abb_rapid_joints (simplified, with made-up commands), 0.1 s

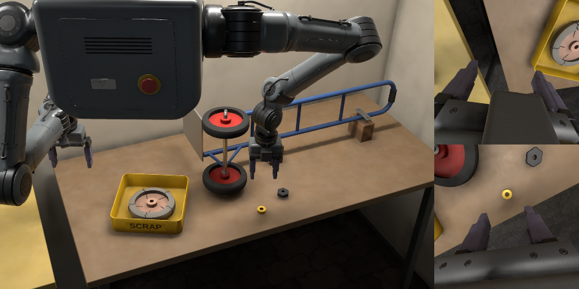R joints 65 65 -123 115 -41 -30 -53, 250 -335 154, -1 0 -100, 4 -100 0, 58. L joints -38 5 -6 132 7 -94 0, 217 236 215, 0 0 -100, 0 -100 0, 94. Torso joints 595. Base. Camera -1124 -209 1242, 81 1 -58, 1 -100 0
T_ROB_R: MoveAbsJ [65.3,65.3,-122.5,114.8,-40.8,-29.5,-53.4], v10, fine, tool0;
T_ROB_R: g_MoveTo 58.5;
T_ROB_L: MoveAbsJ [-37.9,5.1,-5.6,131.9,7.4,-93.8,0.1], v10, fine, tool0;
T_ROB_L: g_MoveTo 94.0;
Set_torso [594.6];
Set_base [0.0,0.0,0.0];

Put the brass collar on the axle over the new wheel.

T_ROB_R: MoveAbsJ [58.7,60.4,-122.8,106.3,-32.6,-28.5,-56.8], v400, fine, tool0;
T_ROB_L: MoveAbsJ [-37.9,5.0,-5.6,132.0,7.4,-93.9,0.0], v10, fine, tool0;
Set_base [0.1,0.1,0.0];
